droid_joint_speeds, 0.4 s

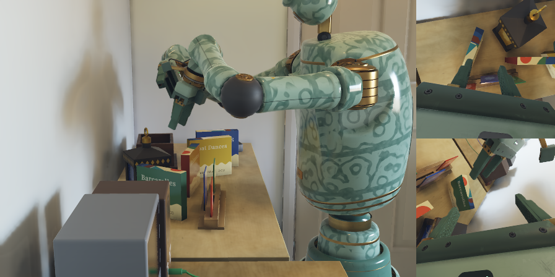R joints 69 39 -38 103 -101 81 52, 535 -79 1069, 13 88 -46, 34 39 86, 110. L joints 99 27 -74 111 -142 112 17, 511 46 1016, 35 -18 -92, -47 -88 -1, 51. Torso joints 256. Base. Camera 554 1550 1310, -8 -97 -22, -100 8 0

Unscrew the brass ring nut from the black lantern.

[0.77, -0.11, -0.92, -0.15, -0.48, 0.40, 1.02, 0.00, 0.00, 0.00, 0.00, 0.00, 0.00, 0.00, 0.00, 0.54, 0.000, 0.000, 0.000, 0.000]
